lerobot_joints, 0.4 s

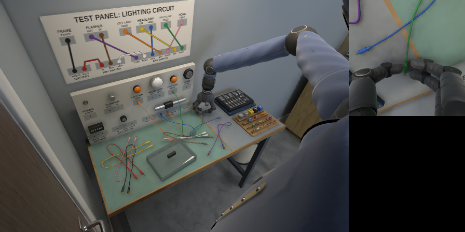R joints 90 55 -122 85 -57 0 74, 773 -555 18, 4 -3 -100, 69 73 1, 15, tips 0 -20 159, 15 18 160, -15 17 160. Torso joints 876. Base. Camera 110 247 912, 57 -47 -68, -62 -79 3
{"j1.pos": 90.0, "j2.pos": 55.3, "j3.pos": -121.6, "j4.pos": 84.7, "j5.pos": -57.3, "j6.pos": -0.5, "j7.pos": 73.5, "grip.pos": 10, "thumb_x.pos": 0.0, "thumb_y.pos": -19.6, "thumb_z.pos": 158.8, "index_x.pos": 15.2, "index_y.pos": 17.8, "index_z.pos": 160.0, "middle_x.pos": -15.2, "middle_y.pos": 17.4, "middle_z.pos": 159.8, "t1.pos": 876.2, "forward.pos": 0.0, "left.pos": 0.0, "turn_left.pos": 0.0}

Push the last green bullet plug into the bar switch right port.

{"j1.pos": 88.4, "j2.pos": 54.8, "j3.pos": -121.4, "j4.pos": 83.6, "j5.pos": -56.1, "j6.pos": -0.7, "j7.pos": 73.5, "grip.pos": 10, "thumb_x.pos": 0.0, "thumb_y.pos": -20.3, "thumb_z.pos": 158.3, "index_x.pos": 15.2, "index_y.pos": 17.5, "index_z.pos": 159.9, "middle_x.pos": -15.2, "middle_y.pos": 17.5, "middle_z.pos": 159.8, "t1.pos": 876.3, "forward.pos": -0.1, "left.pos": 0.0, "turn_left.pos": 0.0}
